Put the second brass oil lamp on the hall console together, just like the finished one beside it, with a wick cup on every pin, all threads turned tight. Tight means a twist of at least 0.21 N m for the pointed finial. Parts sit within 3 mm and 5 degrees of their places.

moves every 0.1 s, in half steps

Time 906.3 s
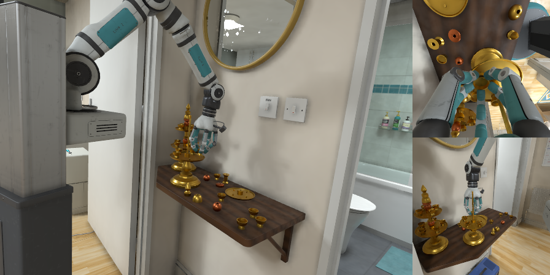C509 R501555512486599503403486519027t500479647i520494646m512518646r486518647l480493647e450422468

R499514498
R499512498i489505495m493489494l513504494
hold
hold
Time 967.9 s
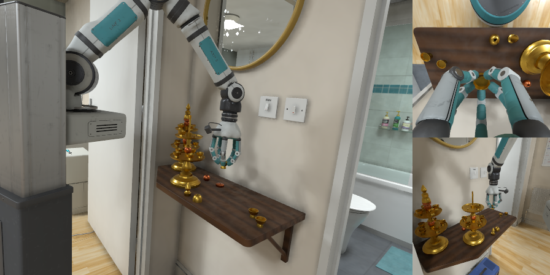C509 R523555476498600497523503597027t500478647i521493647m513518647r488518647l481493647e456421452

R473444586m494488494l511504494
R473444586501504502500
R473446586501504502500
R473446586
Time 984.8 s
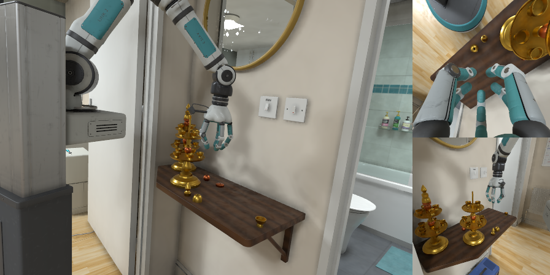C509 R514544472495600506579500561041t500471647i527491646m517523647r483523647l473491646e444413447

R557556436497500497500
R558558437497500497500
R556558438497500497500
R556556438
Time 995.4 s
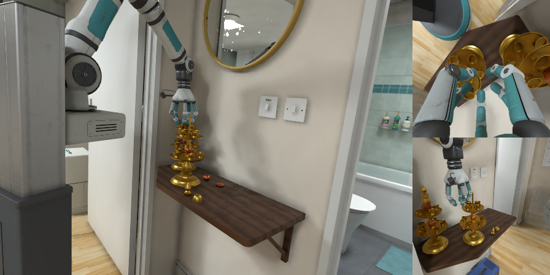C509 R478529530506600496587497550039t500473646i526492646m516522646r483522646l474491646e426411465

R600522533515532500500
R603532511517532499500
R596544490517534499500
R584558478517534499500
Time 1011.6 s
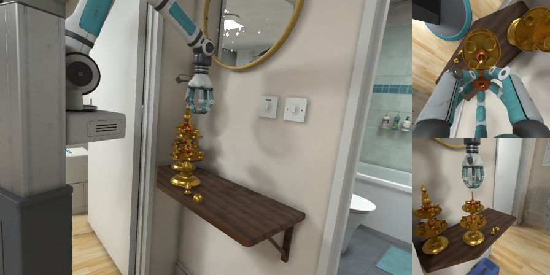C509 R495513511500600500590500543031t500478646i522493646m514519646r485520646l478493646e423406452

R455500507501492502500
R477512502501496502500
R493510499
hold
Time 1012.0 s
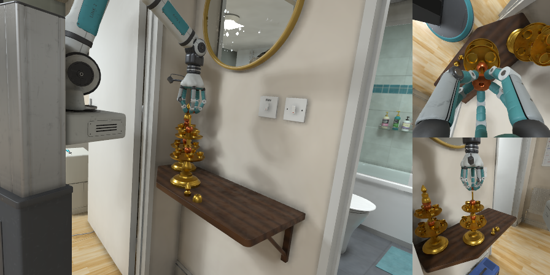C509 R486514512500600500587500548031t500478646i522493646m514519646r485520646l478493646e420405450

hold
hold
R499502498
R497506499
R497508499
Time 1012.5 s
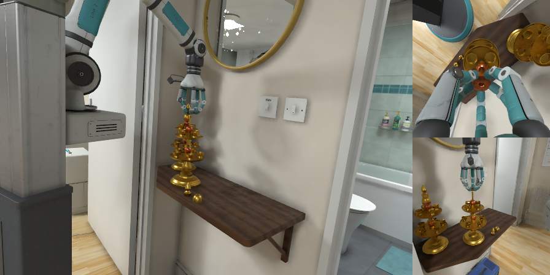C509 R486515513499600500588500548031t500478646i522493646m514519646r485520646l478493646e420405451

R499508498
R499510498
R499510498
R499508498
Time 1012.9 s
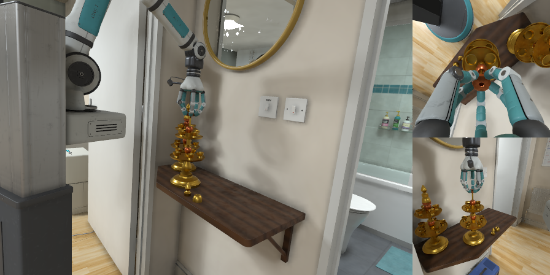C509 R486517513499600500588501548031t500478646i522493646m514519646r485520646l478493646e421406452

hold
hold
hold
R499516498
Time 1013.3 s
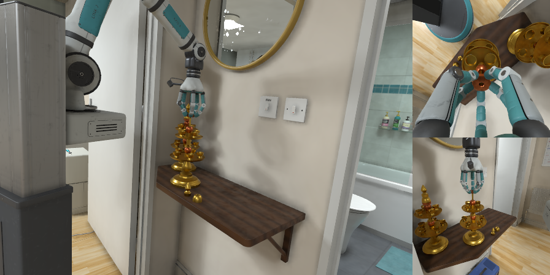C509 R486518513499600500588500548031t500478646i522493646m514519646r485520646l478493646e422406452

R499532498501500497500
R499540498
R499536498
R499526498
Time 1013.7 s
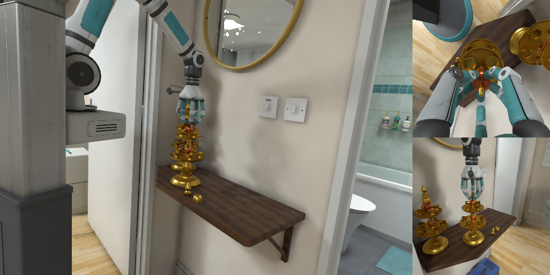C509 R486526513500600500588499548031t500478646i522493646m514519646r485520646l478493646e424407454

R498516496
R497506497
hold
R499498498i483505491m490485491r513485491
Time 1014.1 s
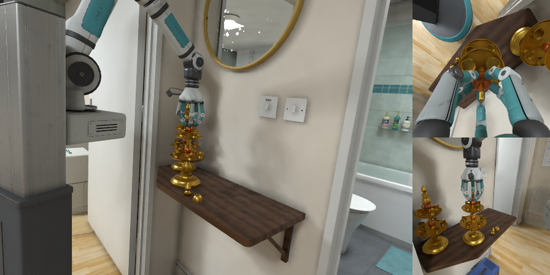C509 R486528513501600500588499548031t500478646i522493646m513520646r485520646l478493646e425407455

hold
Rt500509496i487504494m493489494r510489494l513503494
Rt500503499i496502498m497496498r503496498l505501498
Rt500499500i500501500m500501500r499500500l499500500
Ri501500500r499500500
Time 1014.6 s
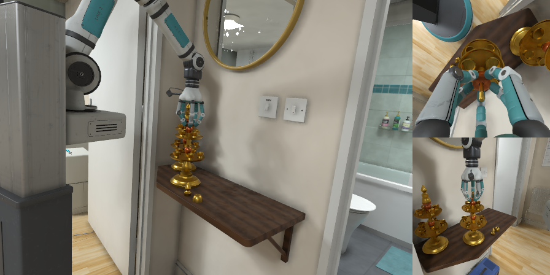C509 R486528513500600500588499548032t500478647i522493647m514520646r484521646l477493646e425407455

Rm500501500r500500499
R499500498t500499499i501500499m500500499r500501499l500499499
Rt500497499i503499499m502502499r499502499l498499499
Rt500493500i506498500m504505500r497505500l495498500
Rm504505500r497505500l494498500
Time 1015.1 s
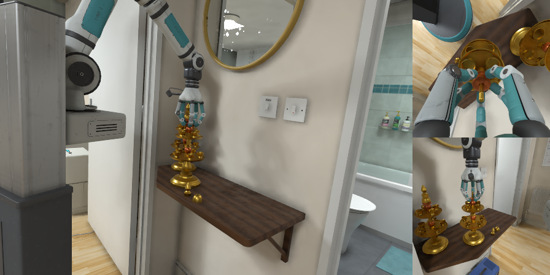C509 R486528513500600500588499548039t500474646i525492646m516523646r482523646l474492646e425407455

Rm503502501r498503501l497499501
Rm501500500r500501500
Rr501499500
Rm499499500r502498500
hold
R499494498
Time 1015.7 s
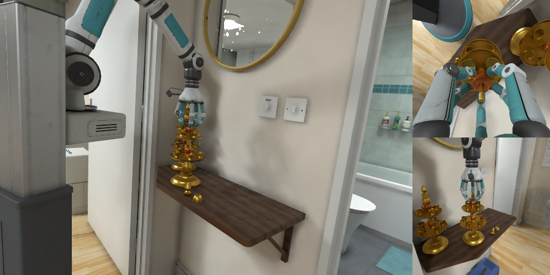C509 R486528513500600500588499548045t500470646i529491647m518525646r482525646l471491647e425407455

R499480498
R500462496
R503440483502496499500
R508432468502492499500
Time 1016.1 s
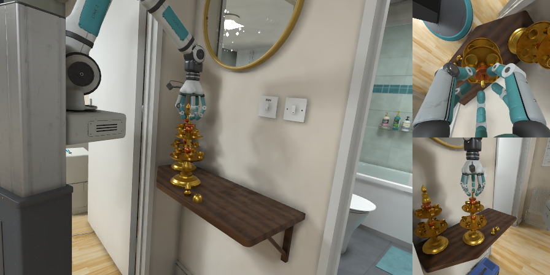C509 R487518511501600501587498550045t500470646i529491647m518525646r482524646l471491647e422406452

R517462440500486500500
R525508419500482500500
R529548417501480502500
R529568428500478500500
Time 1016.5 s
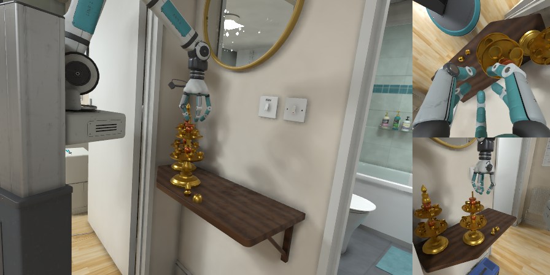C509 R492522496500600502579498561045t500470646i529491647m518525646r482524646l471491647e420405446

R527580438497478499500
R524584446499480498500
R519588450500480500500
R518590453499480498500
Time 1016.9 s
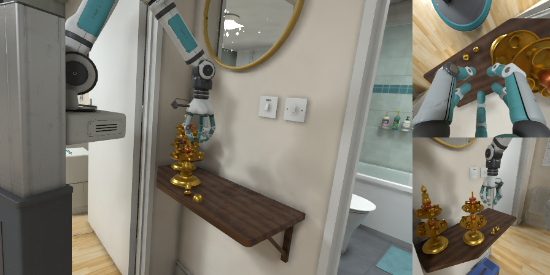C509 R497541484500600502568499573045t500470646i529491647m518525646r482524646l471491647e430407449

R516594456497480499500
R513594459497478499500
R510594463499478498500
R509594466499478498500
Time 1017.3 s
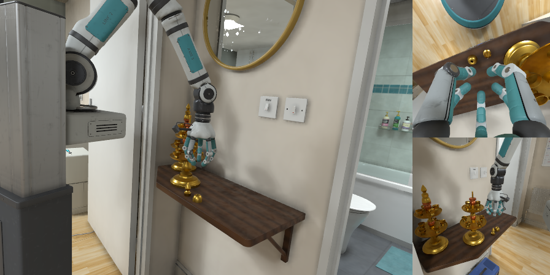C509 R500562476500600501556499583045t500470646i529491647m518525646r482524646l471491647e445414453

R507594466499478498500
R506590469499480498500
R504578474499484498500
R502564479500488500500
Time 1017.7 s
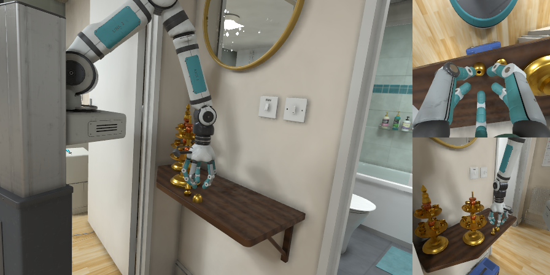C509 R502580470500600500544500590045t500470646i529491647m518525646r482524646l471491647e459424455

R501546487500492500500
R499528494499496498500
R499512498
hold
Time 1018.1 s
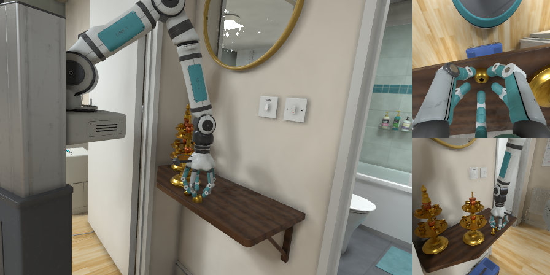C509 R502586469500600500541500591045t500470646i529491647m518525646r482524646l471491647e465429456

R499498498500500500500
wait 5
R497498499
hold
R498498501
hold
hold
R497514499
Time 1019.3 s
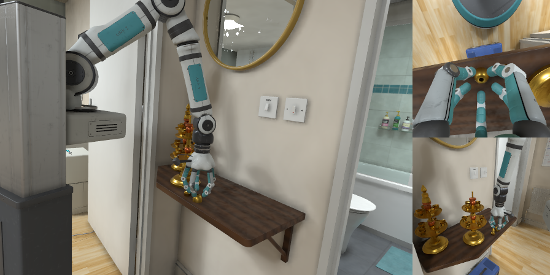C509 R502586469500600500541500591045t500470646i529491647m518525646r482524646l471491647e464429456

R497528499t500501500i498500500m500499500r501499500l502500500
R500530500t500505500i495501500m498497500r503497500l505501500
R500524500
Rt500505500i495502500m497497500r503496500l505502500
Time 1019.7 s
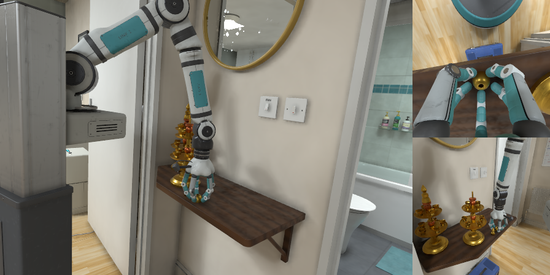C509 R502591469500600500541500591040t500472647i527491647m517523646r483523646l474491647e468434458

R499502498t500505500i495502500m497497500r502496500l505502500
Rt500505500i495502500m498497500r502496500l505502500
Rt500505500i499500499m498496500r503496500l501500499
Rt500499500m498496500r503496500l500500499
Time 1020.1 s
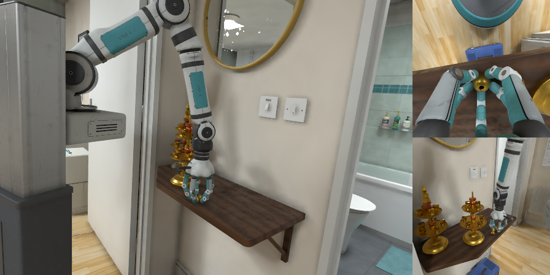C509 R502592469500600500541500591031t500477647i524493648m514520647r486519647l477493648e468434458

Rt500506497i490503495m496494496r505494496l510503495
Rt500517491i475508487m487482488r513482487l525508487
R497500499t500527484i464511476m480473477r520473476l535511476
Rt500528482i463511473m479471474r522471473l537511473
Rl537509473
Rm479472474
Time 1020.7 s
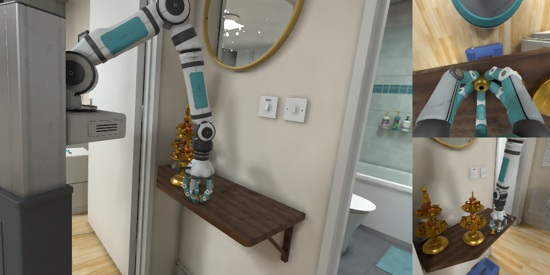C509 R502592469500600500541500591027t500479646i521494646m513518646r487517646l479495646e468434458

hold
Rl536508473
R497494499
R498476501
R499450503500496500500
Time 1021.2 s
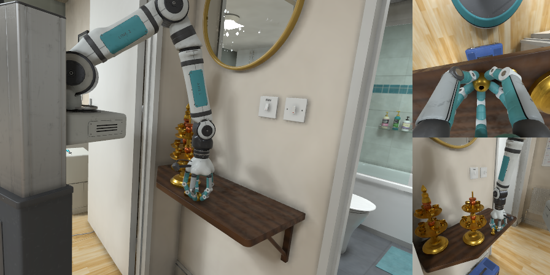C509 R502589469500600500541500591027t500479646i521495646m513518645r487517646l479495646e467433457

R496422511500488500500
R493400518502482499500
R489390525502478499500i463509474m478472475l537507474
R486390528501478502500
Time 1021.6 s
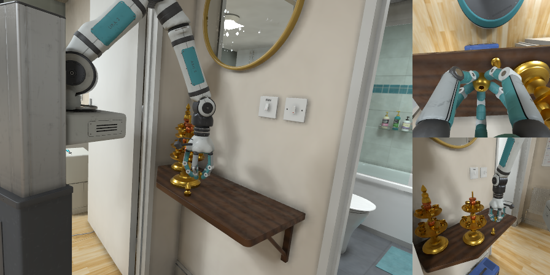C509 R500568474500600501528499596027t500479646i521495646m513518645r487517646l479494646e453420454

R485394531501476502500
R482394534501476502500
R479396538500476500500
R481396541500478500500
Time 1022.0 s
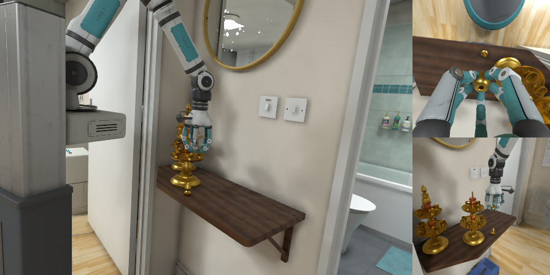C509 R496546482500600501511499599026t500479646i521495646m513518645r487517646l479494646e436410451

R482400547501478502500t500527482i463508473m479473475l537507473
R481402552501478502500
R479406557500476500500
R478408560500478500500
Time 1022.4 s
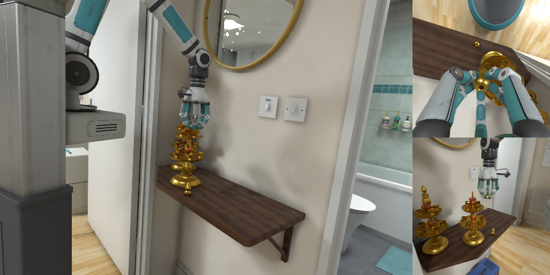C509 R492525493500600500494500600026t500479646i521495646m512518645r487517646l479494646e423405447

R479416566500478500500
R479426571500478500500
R482450569499480503500i463507474r523472473
R486474563499484503500
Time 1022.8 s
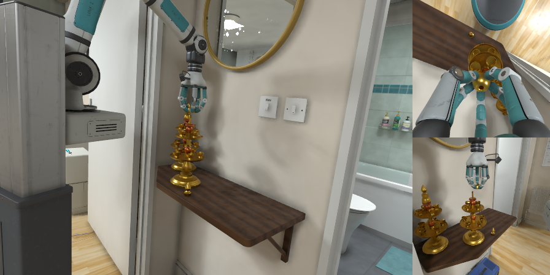C509 R487512508500600499479501598026t500479646i521494646m513518645r487517646l479494646e418404448

R491498543500490500500
R494512522
R498510505
hold
